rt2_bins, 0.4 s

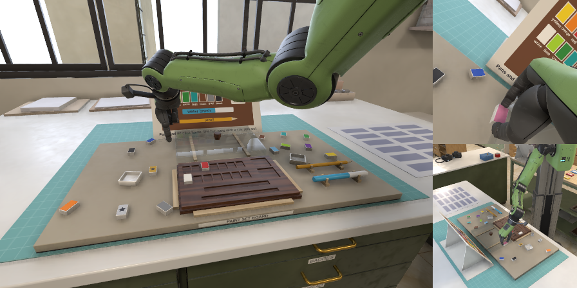R 516 -524 82, -6 -5 -100, 51 -86 1, 13, tips 15 27 124, 16 67 125, 6 44 64, -10 42 57. Camera 213 -9 337, 26 -86 -44, -96 -29 1

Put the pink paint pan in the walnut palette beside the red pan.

0 99 101 128 128 128 114 255 128 128 128 128 128 128 128 129 128 128 129 127
